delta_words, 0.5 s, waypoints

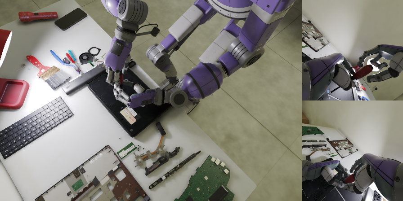R -59 632 414, -1 100 -3, -48 -3 -88, 35, tips 15 22 124, 23 71 125, 7 73 125, -10 38 63. L -67 681 410, -80 2 60, 60 5 80, 10, tips 16 -30 125, 21 -54 126, 4 -55 125, -10 -35 99. Base. Camera 788, 7 89 45, 100 -8 0

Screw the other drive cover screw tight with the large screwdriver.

R left 2 up 2 away 2 ccw 62 tipleft 2 open 1t500499500i500501500m500500500r500502503 L right 0 tipaway 0 close 1t500500500i500500500m500500500r500500499 B500499500
